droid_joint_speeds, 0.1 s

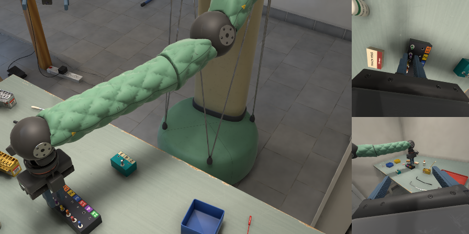R joints -25 25 22 130 -84 44 -65, 544 -371 260, 78 63 -7, 63 -77 11, 110. L joints 54 -5 -34 39 24 -89 99, 993 -14 56, 1 0 -100, -97 26 0, 16. Torso joints 830. Camera 1336 474 831, -65 -32 -69, -45 89 1

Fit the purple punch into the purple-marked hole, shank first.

[0.00, 0.00, 0.00, 0.00, 0.00, 0.00, 0.00, 0.00, -0.01, 0.00, 0.00, -0.02, 0.00, 0.02, -0.01, 0.85, 0.000]
